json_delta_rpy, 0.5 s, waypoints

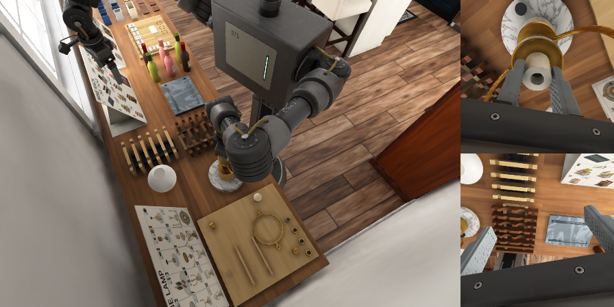R 483 -344 465, 0 0 -100, 0 -100 0, 110. L 340 88 212, 0 0 -100, 90 43 0, 31. Base. Camera 678 430 1079, -36 -33 -87, -69 72 0

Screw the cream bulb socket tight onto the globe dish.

{"right": {"position": {"x": -0.6, "y": -0.1, "z": 0.1}}, "left": {"position": {"x": 0.0, "y": 0.0, "z": -4.0}, "rotation": {"roll": 0.0, "pitch": -0.1, "yaw": -12.5}, "grip": 0.00}}
